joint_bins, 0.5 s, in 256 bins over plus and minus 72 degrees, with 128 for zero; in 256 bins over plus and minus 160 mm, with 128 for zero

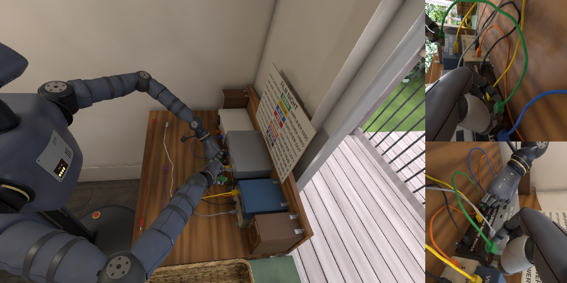R joints 92 26 -108 87 72 -21 -28, 651 8 139, 65 4 -76, -2 100 4, 7, tips 14 30 124, 15 61 126, 7 45 64, -10 43 57, -22 41 52. L joints 80 41 -107 76 126 -17 -98, 680 176 40, 64 0 -77, -2 100 -1, 6, tips 7 -32 123, 17 -60 125, 7 -45 62, -11 -43 56, -22 -42 51. Torso joints 678. Base. Camera 501 -439 870, 14 66 -74, 99 -12 9

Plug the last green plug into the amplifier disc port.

128 128 128 128 128 128 128 0 128 128 128 128 128 128 128 128 128 128 128 128 128 128 128 132 128 115 134 125 144 143 0 128 128 128 128 128 128 128 128 128 128 128 128 128 128 128 128 128 128 128
